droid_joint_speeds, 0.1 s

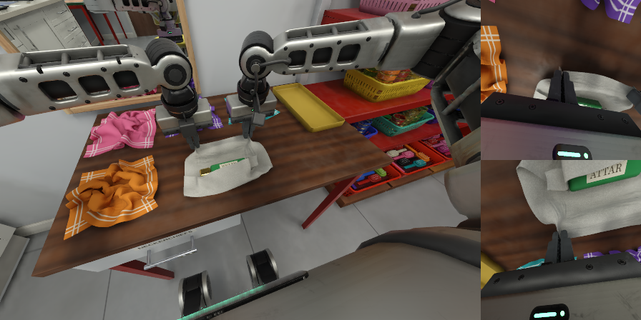R joints 103 41 -104 107 -89 78 -115, 451 -149 790, 14 1 -99, -2 100 0, 3. L joints 95 15 -94 92 87 -86 79, 454 5 789, 13 0 -99, 2 -100 0, 3. Torso joints 231. Base. Head -17 50. Camera 113 -23 1099, 61 -19 -77, -30 -96 0

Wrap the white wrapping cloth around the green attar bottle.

[-0.26, -0.29, -0.03, -0.66, 0.23, 0.08, -0.41, 0.96, -0.23, -0.19, -0.03, -0.66, 0.16, -0.05, -0.48, 0.96, 0.000, 0.000, 0.000, 0.00, 0.00, 0.00]
